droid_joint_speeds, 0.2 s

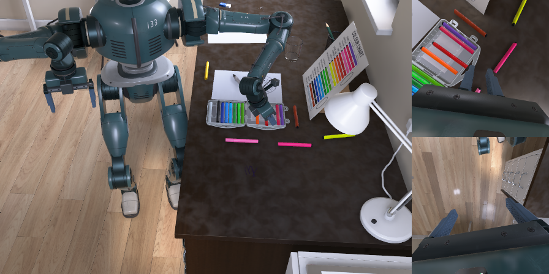R joints 114 52 -88 108 -69 105 -120, 400 -221 1064, -1 -1 -100, 0 100 -1, 110. L joints 89 78 -105 118 64 -99 -38, 348 451 839, -9 48 -87, 99 17 -1, 27. Torso joints 329. Base. Camera 1496 -50 1937, -70 16 -70, 21 98 1

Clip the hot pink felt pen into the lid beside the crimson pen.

[0.00, 0.00, 0.00, 0.00, 0.00, 0.00, 0.00, 0.00, -0.04, 0.17, 0.02, -0.44, -0.29, 0.74, -1.48, 0.76, 0.000, 0.000, 0.000, 0.00]
